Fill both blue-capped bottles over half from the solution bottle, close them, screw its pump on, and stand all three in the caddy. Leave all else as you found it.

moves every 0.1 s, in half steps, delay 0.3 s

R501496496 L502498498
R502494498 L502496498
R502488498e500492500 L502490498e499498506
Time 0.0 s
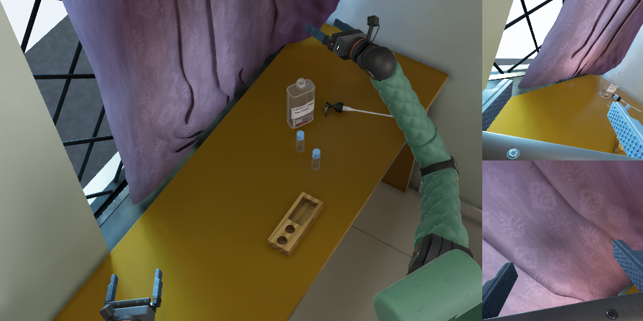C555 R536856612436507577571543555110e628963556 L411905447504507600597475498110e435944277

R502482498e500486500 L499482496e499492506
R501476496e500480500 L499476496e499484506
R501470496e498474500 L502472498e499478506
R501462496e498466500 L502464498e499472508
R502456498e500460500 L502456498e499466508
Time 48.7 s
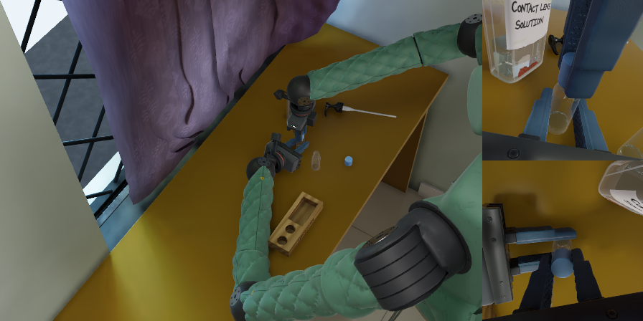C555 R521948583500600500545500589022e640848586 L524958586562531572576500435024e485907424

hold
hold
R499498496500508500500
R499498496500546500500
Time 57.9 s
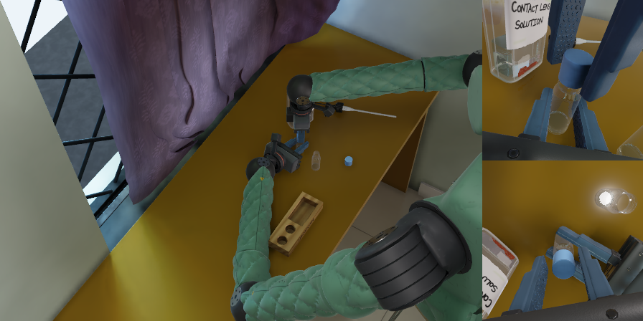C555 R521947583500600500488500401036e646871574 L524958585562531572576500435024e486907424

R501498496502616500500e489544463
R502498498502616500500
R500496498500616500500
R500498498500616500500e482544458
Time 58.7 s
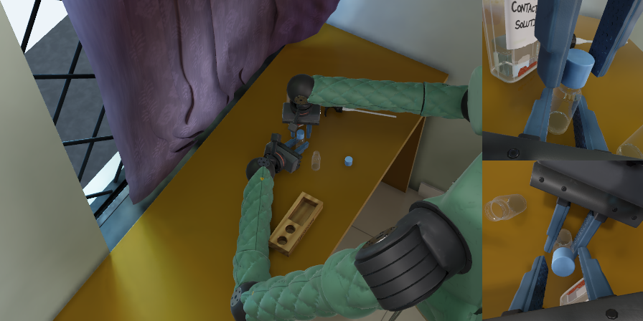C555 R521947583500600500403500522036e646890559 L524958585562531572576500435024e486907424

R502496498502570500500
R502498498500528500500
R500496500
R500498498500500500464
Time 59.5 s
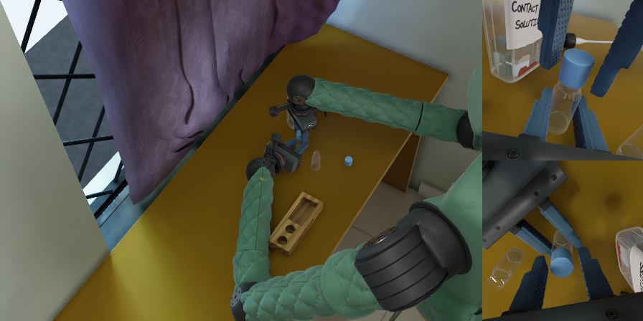C555 R521947583500600500460500592036e642901547 L524958585562531572576500435024e486907424

R500496498500452500500e498476529
R500496498500410502500
R502496500500388500500
R502496500500384500500e502448552
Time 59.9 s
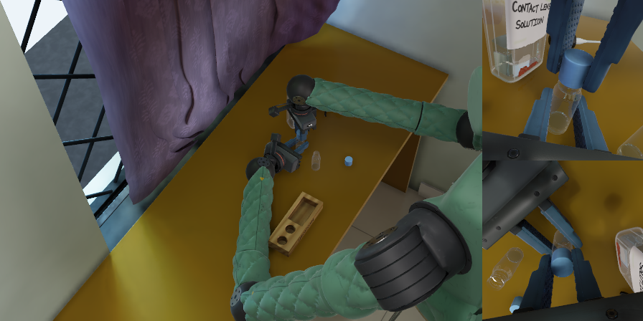C555 R521947583500600500459500591022e642900547 L524958585562531572576500435024e486907424

R502496498500386500500
R502496498500386500500
R502496498500384500500e492454544
R502496498500384498500
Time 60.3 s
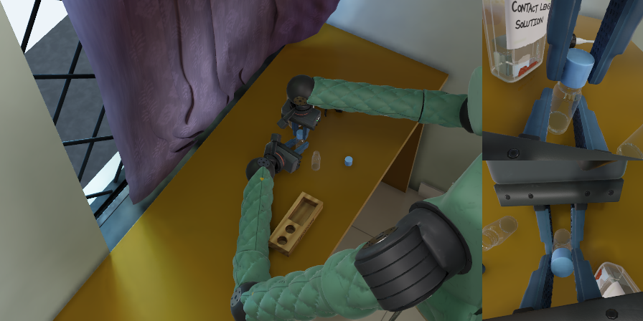C555 R521947583500600500409500541022e645892557 L524958585562531572576500435024e486907424

R502496498500386498500
R502496498500384500500
R502496498500384500500e487454532
R502496498500384498500
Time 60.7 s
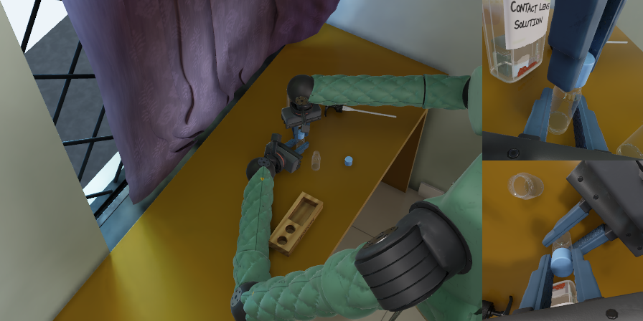C555 R521947583500600500408500460022e647882566 L524958585562531572576500435024e486907424

R502496498502386498500
R502496498500386500500
R502496500500388500500
R502496500502386498500e481462523
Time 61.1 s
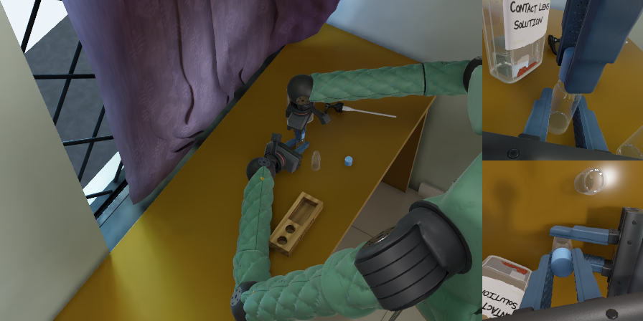C555 R521947583500600500468500405022e646873573 L524958585562531572576500435024e486907424

R502496500502384498500
R502496500500386500500
R502496500500384500500e480464517
R502496500502382500500
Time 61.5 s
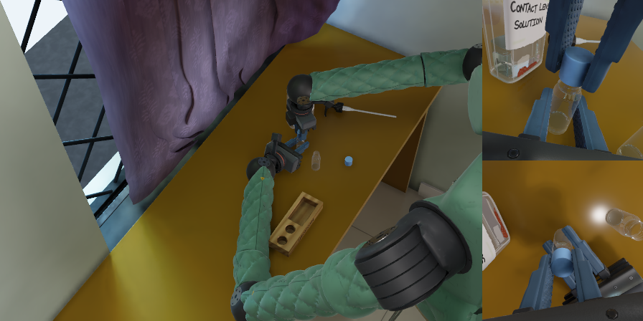C555 R521946583500600500548500412022e645865578 L524958586562531572576500435024e486907424

R500496500502384500500
R502496500502384500500
R500496500502382500500
R500496500502384500500e475470512
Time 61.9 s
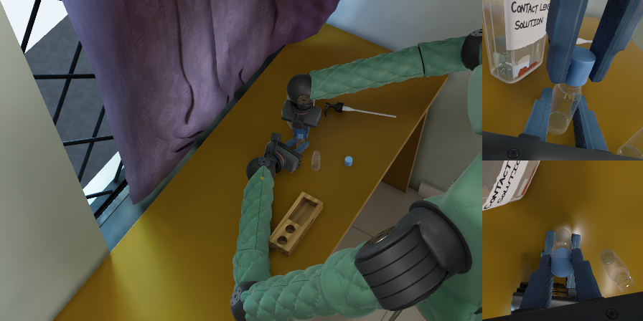C555 R521946583500600500597500476022e644857582 L524958586562531572576500435024e486907424

R500496500502384500500
R500496500500390500500
R500492498500430500500
R500488498
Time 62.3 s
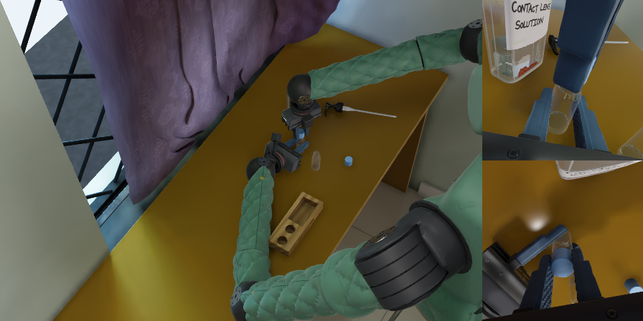C555 R521946583500600500583500555022e642851585 L524958586562531572576500435024e486907424

hold
R500494498500500500500
hold
hold
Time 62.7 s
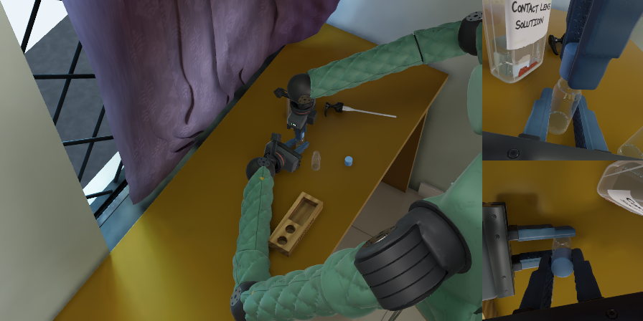C555 R521945583500600500544500590022e641847586 L524958585562531572576500435024e486907424

hold
hold
R502480498500516500500
R508464499500532500500
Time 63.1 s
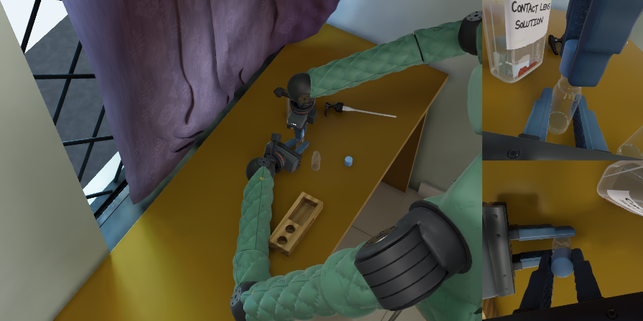C555 R521945583500600500544500590022e641847586 L524958585562531572576500435024e486907424

R536468499500540500500
R568484498500540500500e555494506
R590500497500540500500e573500503
R599510498500540500500
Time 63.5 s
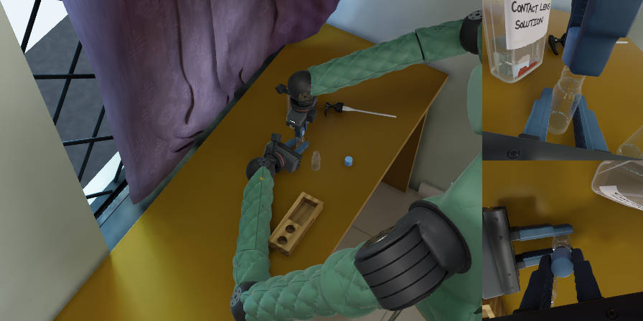C555 R522942583500600500554500584022e642846587 L524958585562531572576500435024e486907423

R596532496500540498500
R585550500500542500500
R562570497500540500500
R548578499500540500500
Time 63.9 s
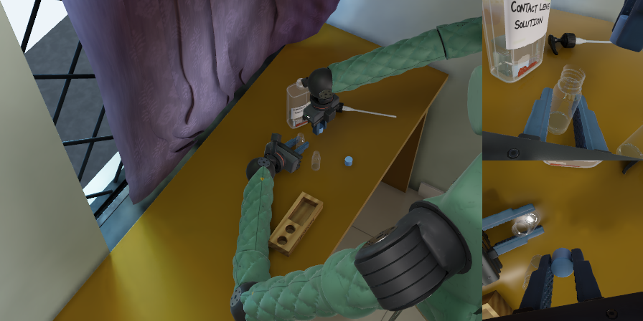C555 R538941583499600500576500565022e658845588 L524958585562531572576500435024e485907423

R532568497500540500500
R520550499502538500500
R510536497502524500500
R503526495
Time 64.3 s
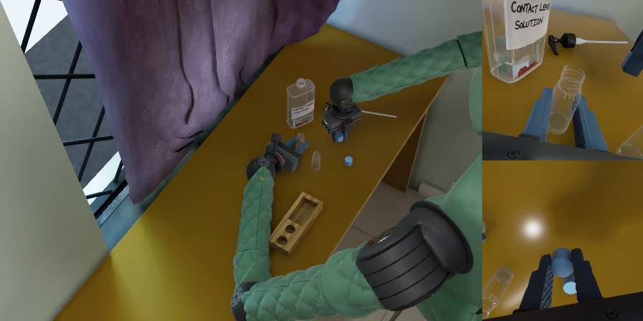C555 R552953583500600500590500543022e670852584 L524958585562531572576500435024e486907423

R502512498
hold
R500498498
hold
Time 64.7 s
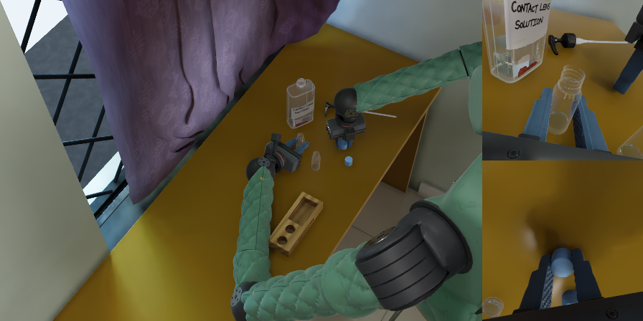C555 R556964583500600500597500523022e671857581 L524958585562531572576500435024e486907424

R500498498500500500526
hold
hold
hold
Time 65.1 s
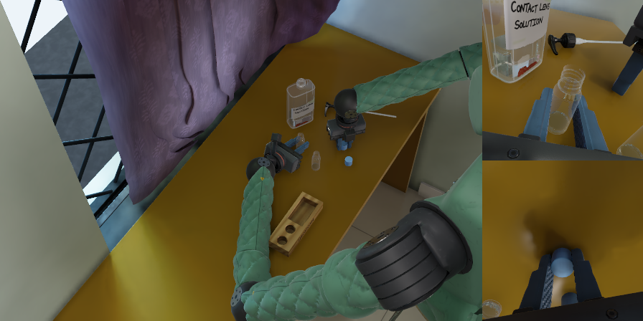C555 R556965583500600500597500523022e671857581 L524958585562531572576500435024e486907424

R499496496500506500500
R499496496500544500500e491510495
R500496498500584500500
R500496498500604500500
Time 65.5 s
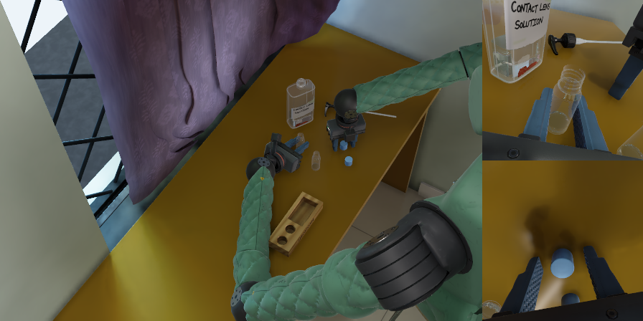C555 R556965583500600500597500523048e671857581 L524958585562531572576500435024e486907424

R499498496500610500500
R500498498500608500500
R500498498500608500500
R499498496500608500500e497534480
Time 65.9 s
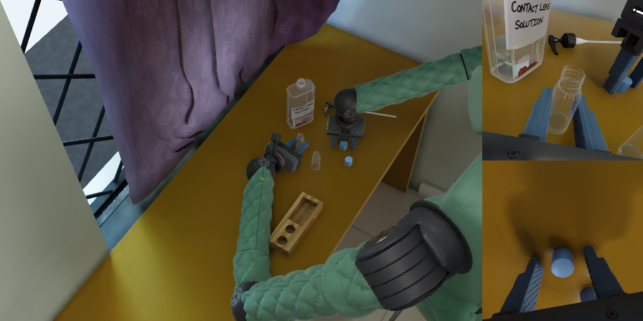C555 R556964583500600500599500483048e673861579 L524958585562531572576500435024e486907424

R499498496502610500500
R500496498502610500500
R500498498500610500500
R500498498500608500500
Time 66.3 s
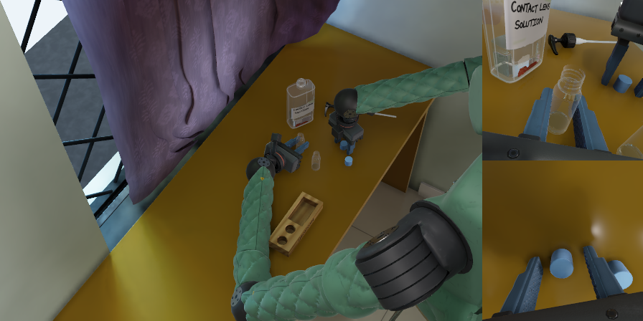C555 R556965583500600500550500414048e675868575 L524958585562531572576500435024e486907424

R500498498500610500500e494538473
R500496498500608500500
R500496498500608500500
R499498496500608500500
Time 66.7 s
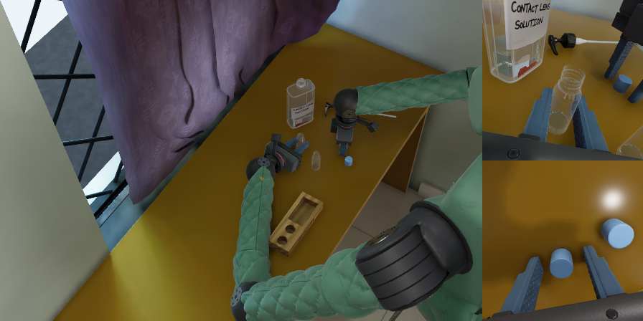C555 R556965583500600500474500404048e677875569 L524958585562531572576500435024e486907424

R499496496502604500500e491536469
R502484498502570500500
R500468498500540500500
R500452498500530500500
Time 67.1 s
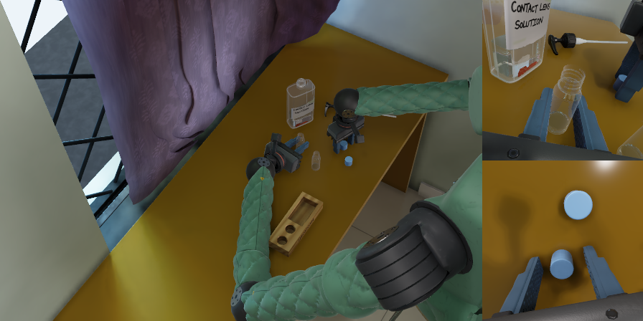C555 R556965583500600500413500451048e678883562 L524958585562531572576500435024e486907424

R498438500500534500500
R496434503496536503500
R495436507491536505540
R494448511485534508540
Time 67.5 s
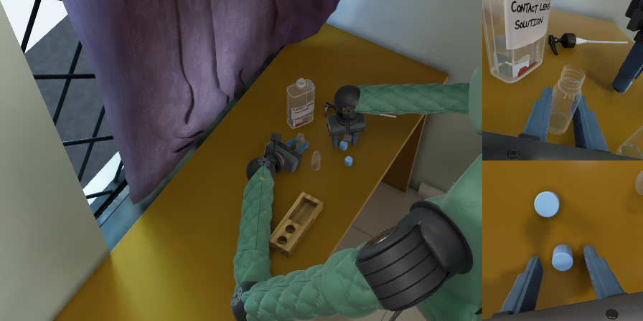C555 R556959583500600500401500488048e679885560 L524958585562531572576500435024e486907424

R492456515482530513540
R491466520478526515500
R489472524474524518500e498504498
R487478524475522520500
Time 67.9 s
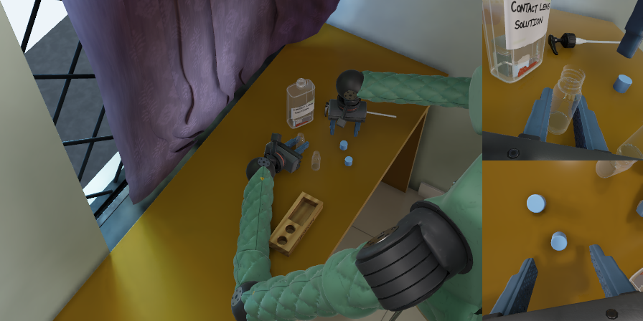C555 R555947585496600494401496514072e680885560 L524958585562531572576500435024e486907424

R486478526475520520500
R485480524473520520500
R488482526473520520500
R488482526473520522500
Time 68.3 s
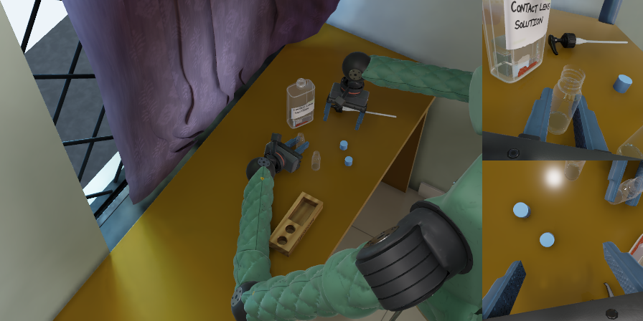C555 R553941590481596479406489533090e682886559 L524958585562531572576500435024e486907424

R486478526475518522500
R486478528473520520500
R486480528475520520500
R486480528475520520500
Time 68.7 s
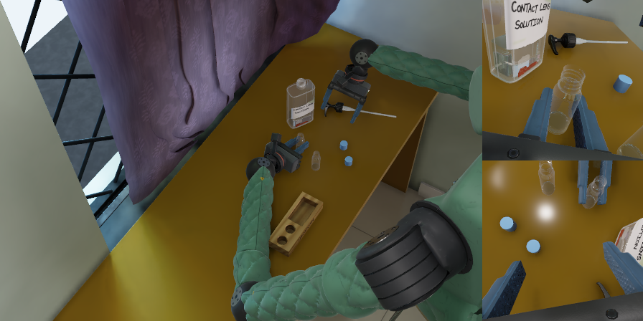C555 R550938595466588466413484547090e682889556 L524958585562531572576500435024e486907424

R486478528473520522500
R486476530473520522500
R488478530473520520500
R486478530475520520500
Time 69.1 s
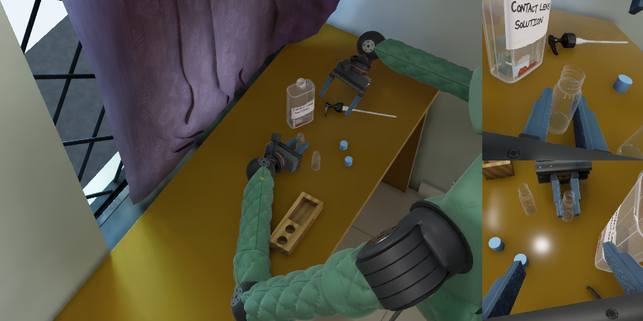C555 R547935602448574457423482561090e680892553 L524958585562531572576500435024e486907424

R487478532475520520500
R487476532473520522500
R489476532473520520500
R488476530475520520500
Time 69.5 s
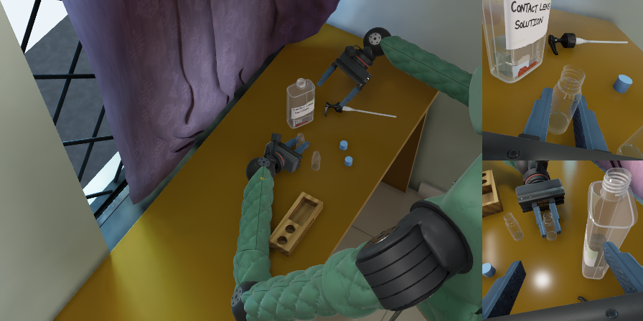C555 R544930610430553452437486576090e676896550 L524958585562531572576500435024e486907424

R490478528477518520500
R491482524480516515500
R494486517485512510500
hold
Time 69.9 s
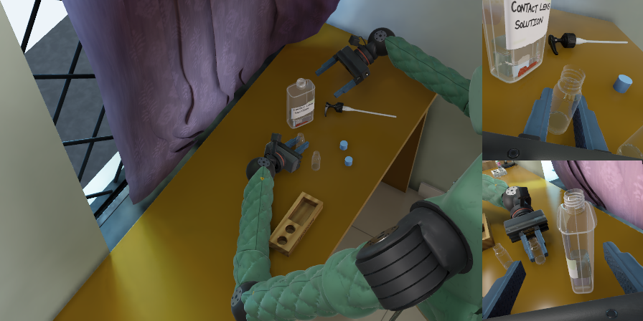C555 R542926617417533455450494586090e671900546 L524958585562531572576500435024e486907424

R498496498
hold
hold
hold
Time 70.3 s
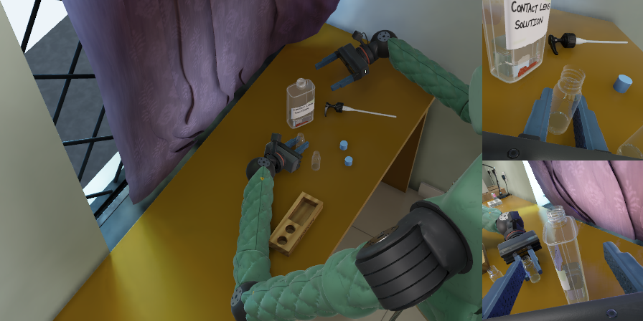C555 R541923621411521459458500591090e668903544 L524958585562531572576500435024e486907424

hold
hold
R499496496
hold
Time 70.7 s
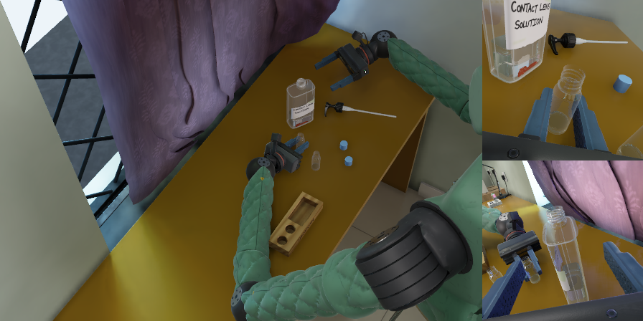C555 R540923621411521459458500591090e668903544 L524958585562531572576500435024e486907424

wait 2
R486508490
R471520484500500502500
R452536473
R441546468
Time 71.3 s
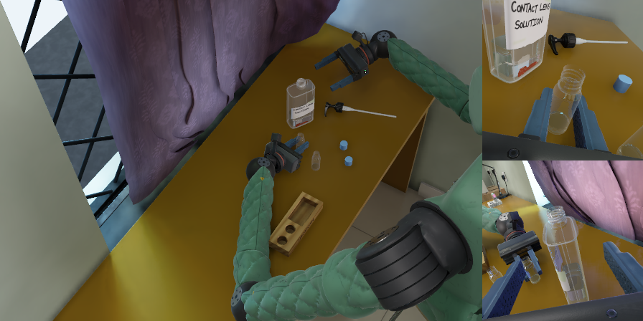C555 R540923621411521459458500591090e668903544 L524958585562531572576500435024e486907424

R438544467
R445532472
R450522475
R452518475
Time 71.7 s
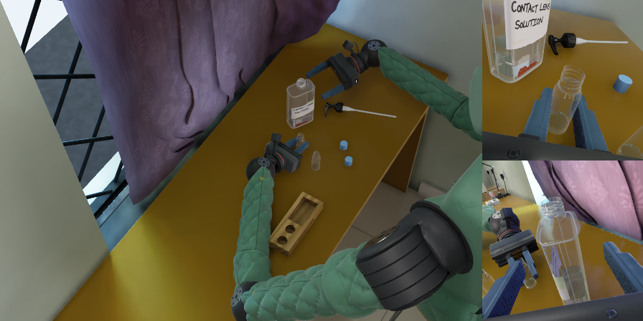C555 R532931616411520458458500591090e660905541 L524958585562531572576500435024e486907424

R460514478e458494506
R465510481e463494507
R480502491
hold
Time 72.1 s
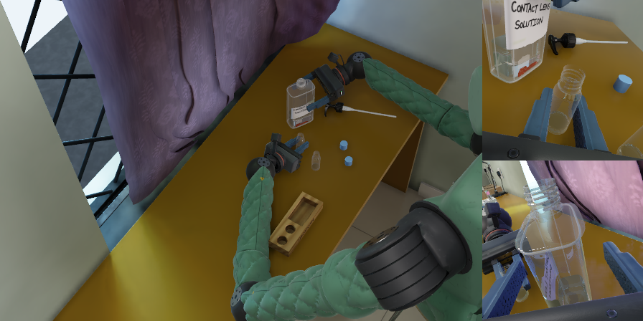C555 R521937611411520459458500591090e652907539 L524958585562531572576500435024e486907424

R502496498
R502496498500500500460
R502496498500500500460
R502496498500500500460
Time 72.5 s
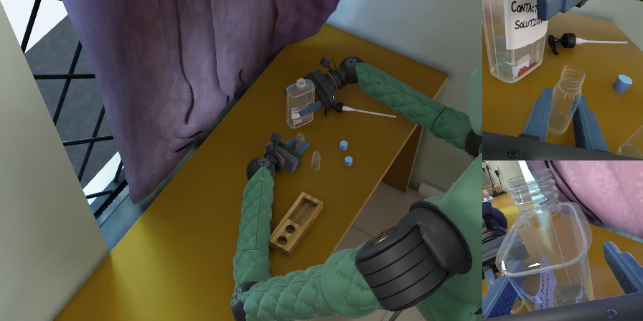C555 R516939609411520459458500591090e649907539 L524958585562531572576500435024e486907424

R499498496500500500460
R500496498500500500460
R500496498500500500490
R502496498500500500460
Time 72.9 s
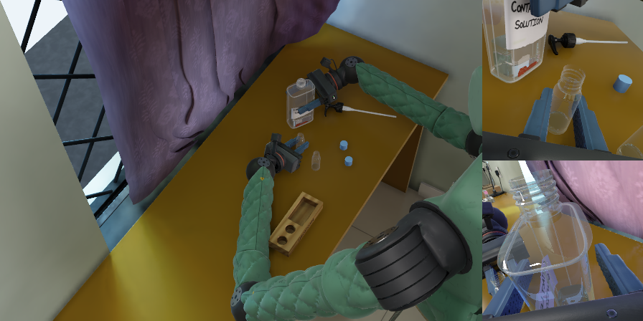C555 R516939609411520459458500591061e650907539 L524958585562531572576500435024e486907424

R499496496500500500490
R500496498502500500490
R500496498500500500490
R500496498500500500500
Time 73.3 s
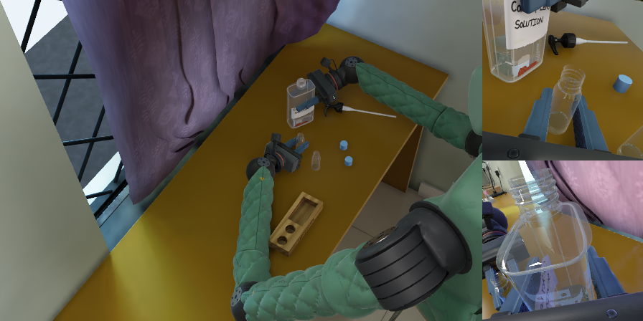C555 R516939609411520458458500591049e649907539 L524958585562531572576500435024e486907424

hold
hold
hold
hold
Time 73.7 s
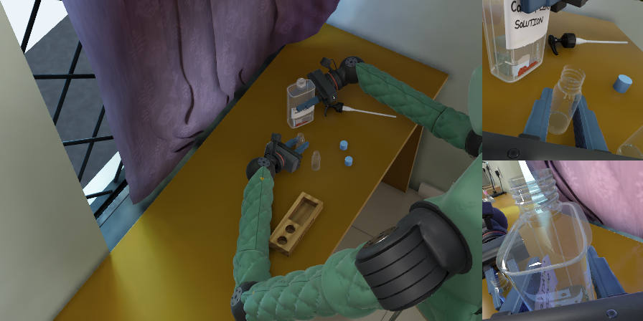C555 R516939609411520458458500591049e649907539 L524958585562531572576500435024e486907424

R499476496
R499454496504500501500
R495430497513504504500
R491420493522506509500 L500494498
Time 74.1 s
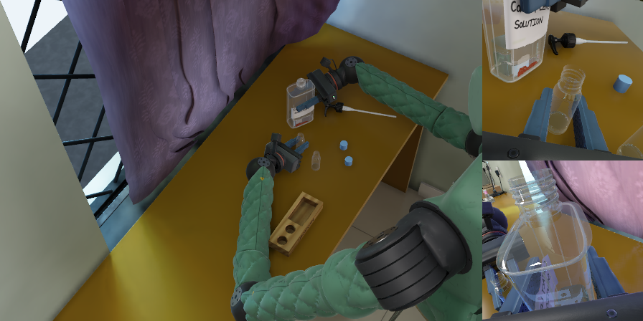C555 R516939609411520458458500591049e649907539 L524958585562531572576500435024e486907424

R485428492530508512500 L502478498
R485448492532508513500 L501460496498498500500
R483464492532510513500 L501440492488494500500
R483468494534510513500 L500430488479490497500
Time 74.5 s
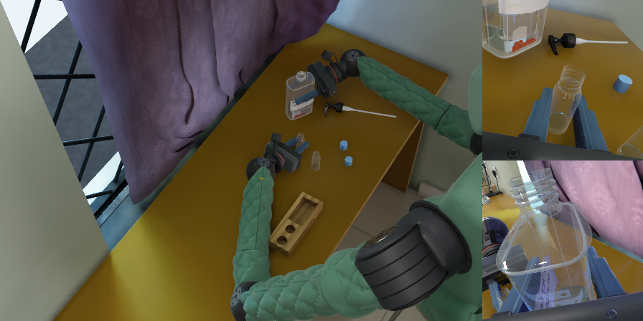C555 R515927609410521462460491591049e654907539 L524958585562531572576500435024e486907424

R485470492536508513500 L502432486473486496500
R487476492534508513500 L505446481469484494500
R489480492534506513500 L507450481467484495500
R493486491536506511500 L507452481467484495500
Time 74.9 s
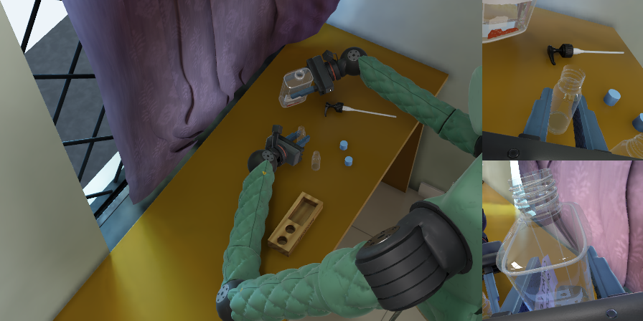C555 R511918608406520473468466588049e655910535 L524948584559536572578495438024e475900422

R497490490536504511500 L507454481469484494500
R497498490534504511500 L507458481471484496500e476464518
R499502490536502513500 L506464485475488498500
R500508488536502513500 L504474489484492498500
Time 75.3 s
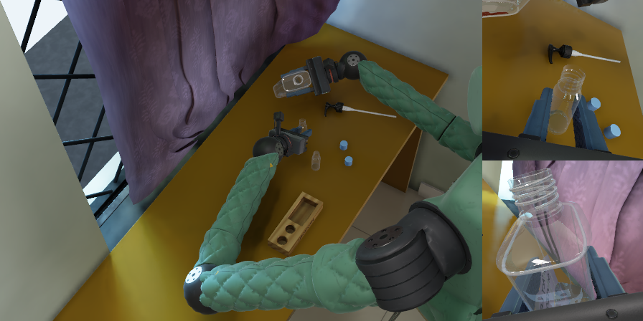C555 R509915607403518482475444579049e656913530 L525939581553548569584481449024e458884425

R503512490536500511500 L503486493492496497500
R503514492536500509500 L501494496
R503512490534500509500
R503508492530500510500
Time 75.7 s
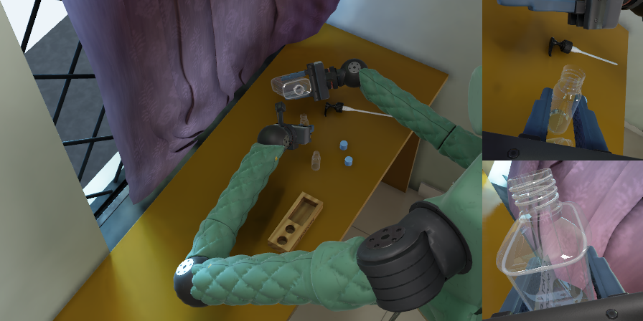C555 R509916605401513488483422560049e655916524 L526931578548560564588470463024e454878427

R503500493523500507500
R503498493519500505500
R503494493517500504500
R501492494515500504500
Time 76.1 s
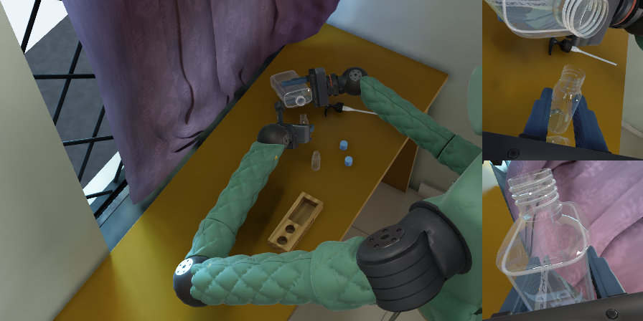C555 R509919603401508491489409540049e653919518 L526930578548561563588468464024e454878427

R501490494515500504500
R503490493515500504500
R503490493515500504500
R503490495515500506500
